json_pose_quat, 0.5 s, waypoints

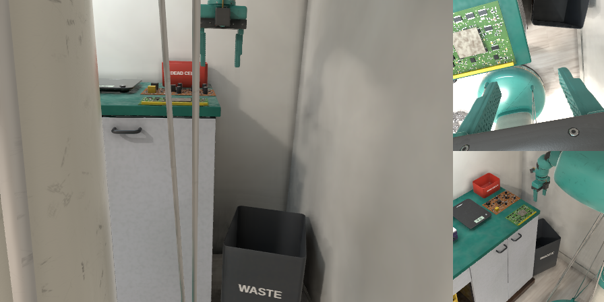R 515 -256 855, -1 0 -100, 0 -100 0, 70. Camera -286 -189 899, 94 -11 -31, -10 -99 4
{"arm": {"position": [0.515, -0.256, 0.855], "rotation": [0.002, 1.000, -0.001, -0.003], "gripper": 0.070}}

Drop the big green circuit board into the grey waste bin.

{"arm": {"position": [0.560, -0.167, 0.804], "rotation": [0.001, 1.000, 0.003, 0.000]}}
